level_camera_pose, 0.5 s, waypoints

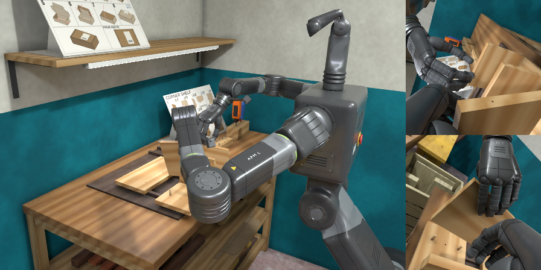R 37 457 1221, -8 99 -7, -70 -10 -71, 35, tips 14 22 124, 21 72 125, 5 72 125, -13 72 122, -28 74 109. L -51 454 1111, -37 86 35, -50 13 -85, 11, tips 15 -33 124, 21 -59 125, 4 -58 125, -13 -59 121, -27 -55 109. Base. Camera 689, 1 34 94, 100 -3 0
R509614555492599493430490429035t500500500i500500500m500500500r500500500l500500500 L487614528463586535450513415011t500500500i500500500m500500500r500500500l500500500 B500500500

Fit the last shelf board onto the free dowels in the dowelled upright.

R509614555492599492429489430035i499499500 L488626527447578534445499417000t500482494i499510497m500507496l500499500
